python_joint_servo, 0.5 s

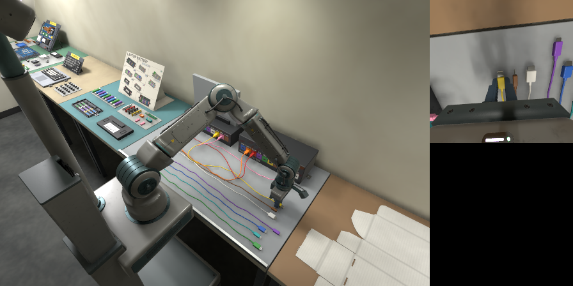R joints 9 60 -47 99 58 48 9, 458 -350 16, -1 0 -100, -100 4 1, 14. Torso joints 542. Base. Camera -180 -532 890, 58 49 -66, 64 -77 -1
arm.servo_j([0.154, 1.055, -0.817, 1.726, 1.004, 0.842, 0.157])
arm.gripper.move(0.014)
torso.move(0.542)
base.move(0.000, 0.000, 0.000)

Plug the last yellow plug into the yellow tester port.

arm.servo_j([0.131, 0.940, -0.819, 1.733, 0.871, 0.882, -0.042])
arm.gripper.move(0.000)
